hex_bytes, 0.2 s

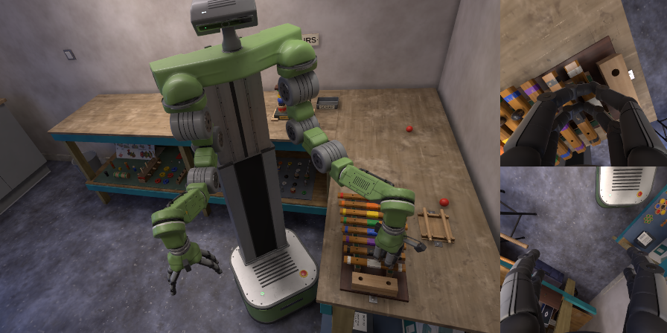R -299 810 502, 0 100 0, 92 0 38, 126, tips 18 -74 147, 18 74 147, -18 74 147, -18 -74 147. L 299 875 543, 2 100 -3, -72 -1 -70, 0, tips 18 14 148, 18 4 138, -18 -6 147, -18 6 147. Base. Camera 955, -10 62 78, 99 15 0

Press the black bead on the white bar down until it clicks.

800800800800800800000800800800800800800800800800800800800800800800800800800FFF8008008008007EC7F7800800800800800800800800800
